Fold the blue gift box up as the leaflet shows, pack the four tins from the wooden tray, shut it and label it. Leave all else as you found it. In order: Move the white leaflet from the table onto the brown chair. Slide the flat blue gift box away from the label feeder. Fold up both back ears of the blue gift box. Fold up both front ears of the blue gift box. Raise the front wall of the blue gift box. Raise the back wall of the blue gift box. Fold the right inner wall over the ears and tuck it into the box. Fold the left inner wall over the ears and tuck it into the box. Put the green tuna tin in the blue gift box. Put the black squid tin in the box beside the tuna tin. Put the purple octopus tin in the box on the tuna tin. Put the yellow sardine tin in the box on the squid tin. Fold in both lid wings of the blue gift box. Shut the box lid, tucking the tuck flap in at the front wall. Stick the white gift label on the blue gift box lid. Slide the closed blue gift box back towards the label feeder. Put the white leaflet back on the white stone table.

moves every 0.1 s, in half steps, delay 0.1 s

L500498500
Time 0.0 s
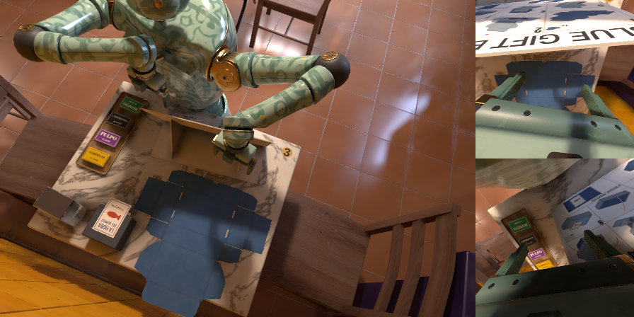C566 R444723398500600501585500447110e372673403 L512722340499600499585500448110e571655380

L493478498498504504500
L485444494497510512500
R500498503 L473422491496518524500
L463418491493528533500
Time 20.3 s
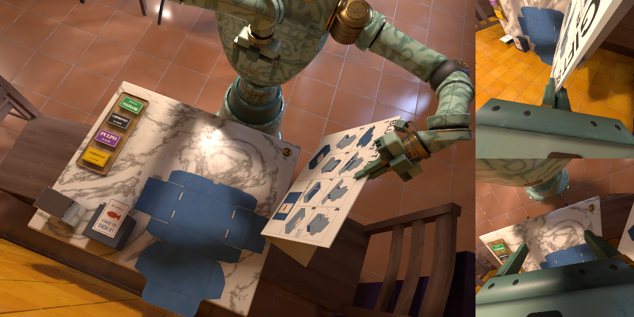C566 R524689404500600501590500456110e454626419 L592675308441574469577542453003e658660386

L567562466501474502500
L540586479503482500500
L517602492503490498500
L503608500
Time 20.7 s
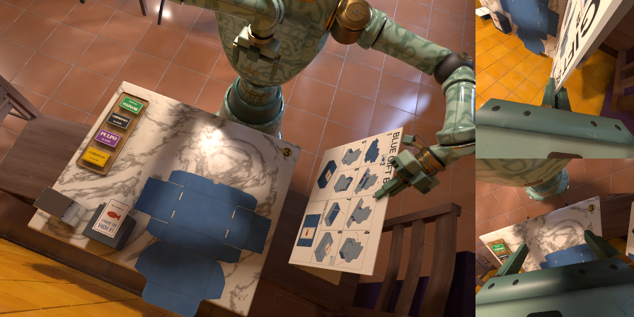C566 R524689404500600501590500456110e454626419 L605693301447573458584542467003e662660391

L498610504
L498610504
L496610505504502502500
L496610505
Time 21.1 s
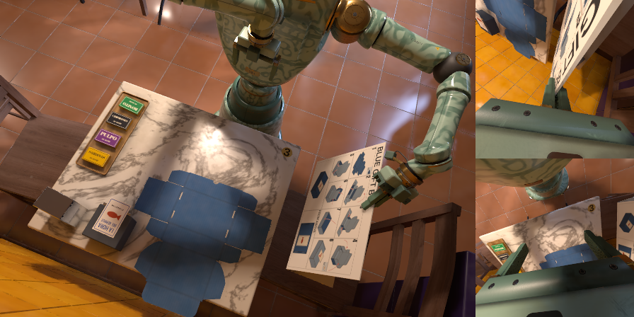C566 R524689404500600501590500456110e454626419 L605713301447574458585542467003e661662391

L496610505
L498610504
L496610505
L497610502e474538470
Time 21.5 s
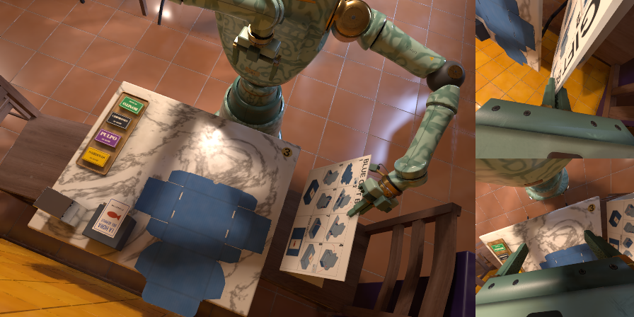C566 R524689403500600501590500456110e454626419 L605740301447573458584542467003e658669386

L497610502e471544472
L498606501
L499608506
L498604501e463580491
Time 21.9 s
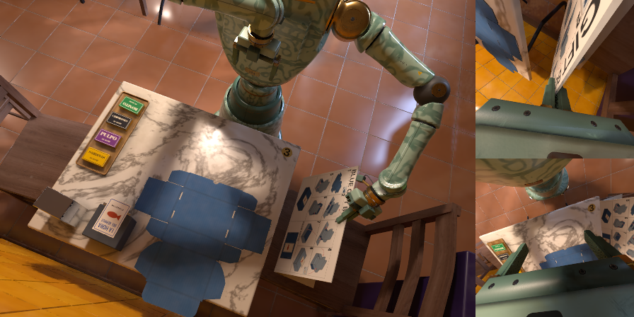C566 R524689403500600501590500456110e454626419 L605761301447574459584542467003e651680381

L498592501e463582501
L500578503e465574507
L500560503501498502500e468560507
L500548503e469552506
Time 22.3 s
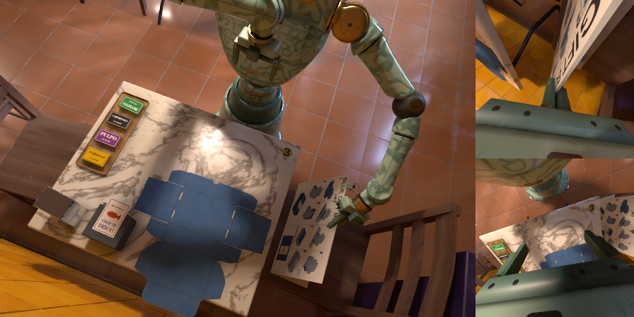C566 R524689403500600501590500456110e454626419 L605780301447574459584542467003e644696381

L498538501e472542506
L498528501500500500500e476534506
L501516502e485518504
hold
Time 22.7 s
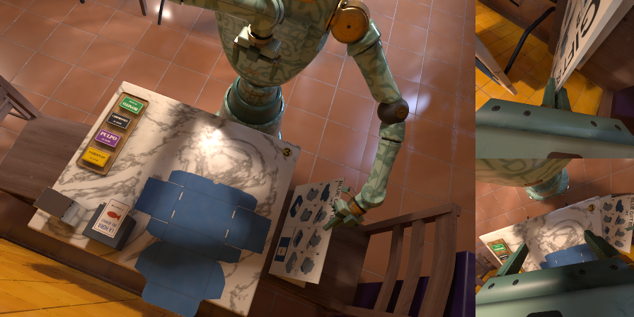C566 R524689404500600501590500456110e454626419 L605787301447574459585542467003e639703382

hold
hold
hold
R501500502
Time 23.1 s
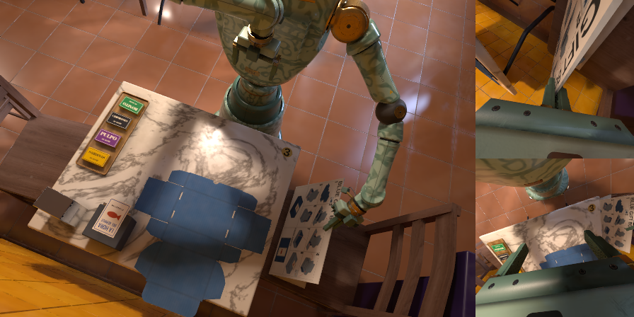C566 R524689404500600501590500456110e454626419 L605787301447574459585542467003e639703382

R505500504502498496500
R512502506507496492500e494506499
R517502509510496487500e494506499
R524502512514496482500e490508500
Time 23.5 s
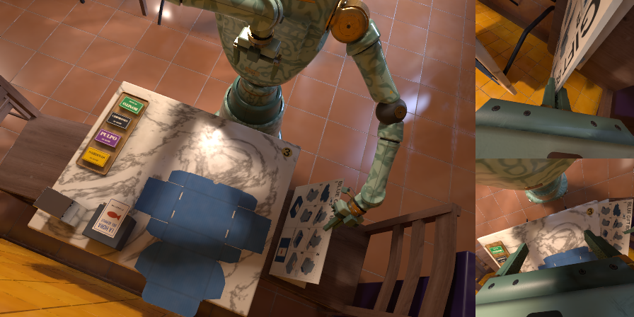C566 R526690405505600505591497458110e454627419 L605787301447574459585542468003e639703382

R528500514516496478500e487512500
R534500514519496472500e486518498
R542494515520496467500e488520497
R548488513521498461500e485524497
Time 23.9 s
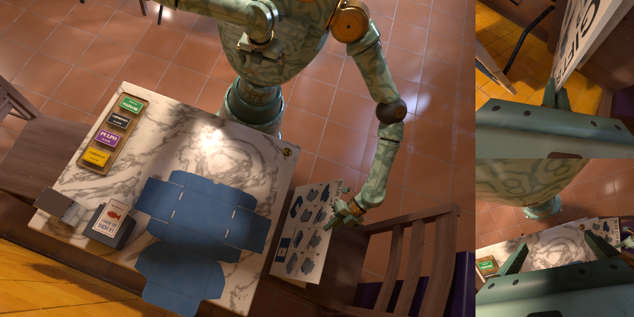C566 R533690408524595518590485460110e452630419 L605787301447574459585542468003e639703382

R555480508521502456500e483524498
R558474500522506450500e480524500
R558464490521510446500e483530498
R559454475520518444500e477536500
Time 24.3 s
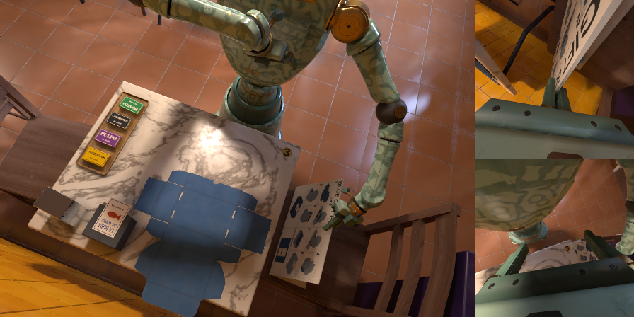C566 R545684408556577530579462452110e448635418 L605787301447574459585542468003e639703382

R557448459520526441500e479536499
R546444439519532440500e480536500
R532444414516542442500e478540502
R517448391515552445500e475544504
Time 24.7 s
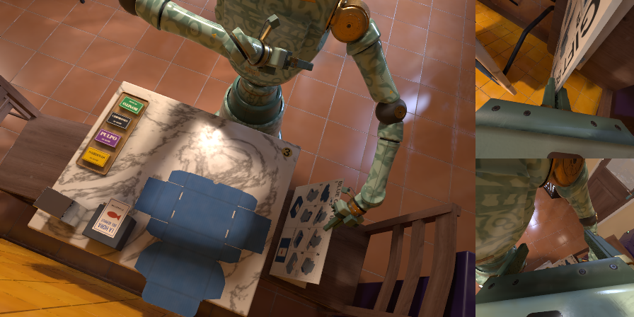C566 R556672393591539518539442428110e444643418 L605787301448574459585542468003e639703382

R496460371515560451500e476544506
R472480352517568459500e478542507
R445506341520576467500e476548508
R419536337524580476500e476548511
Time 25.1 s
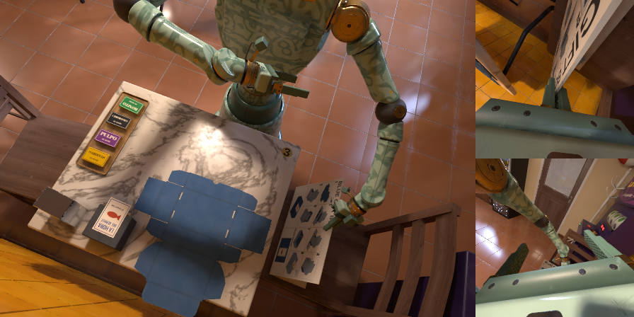C566 R551669366597514479490447416110e439652419 L605787301448574459585542468003e639703382

R394568344530582490500
R375602364536580500500
R356628384548582503500e480552513
R351622403566586487500
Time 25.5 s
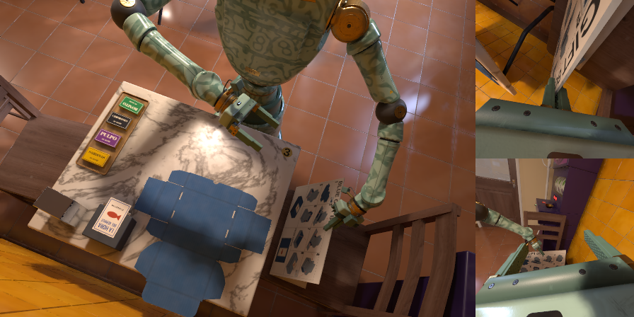C566 R525688336571523433440469426110e435661422 L605787301448575459585542468003e639703382

R363592424574586465500
R382558442566586448500e499536506
R390550459560586443500e501534504
R394550474554586443500e502532503
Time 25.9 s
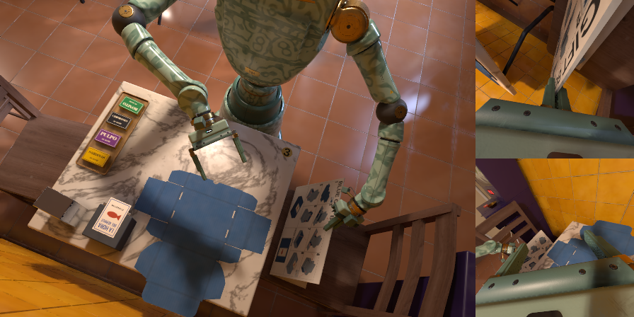C566 R496706323531548418406529482110e434669423 L605787301448575459585542468003e639703382

R396554487550586444500
R403554499544584446500
R409556513541582448500
R415556521537580453500e502528506
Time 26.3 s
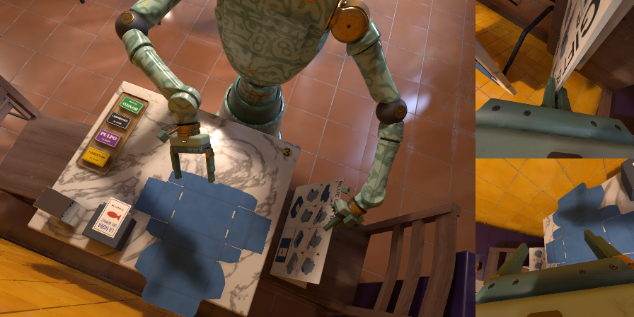C566 R476717324505567426433557548110e434675424 L605787301448575459585542468003e639703382

R424554529534576459500e502530506
R431552536529574462500e502526506
R438546538527570466500e502522506
R445542540526564472500e504520505
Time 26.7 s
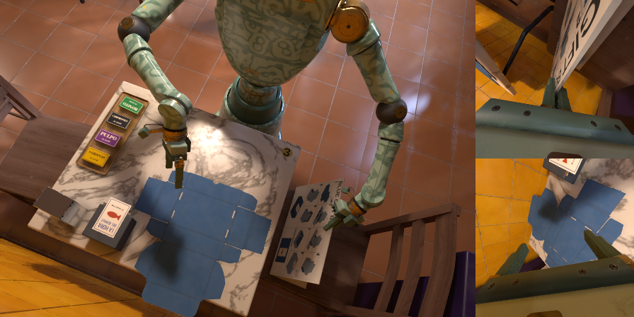C566 R463727330492581442478556580110e434681426 L605787301448575459585542468003e639703382

R453540541523558477500e504520505
R461534541521554481500e502516503
R467530539518548484500e502514503
R471526535516542488500e502514503
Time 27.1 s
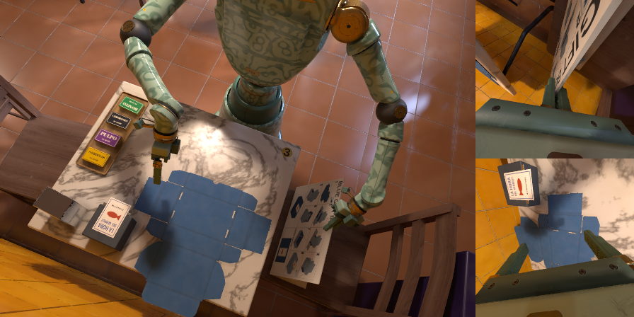C566 R453735340484591462524541588110e435685427 L605787301448575459585542468003e639703382

R476522531513536490500e502512503
R482518526511530491500e501510502
R486514521509524495500e503506500
R489510516508518497500e503506500
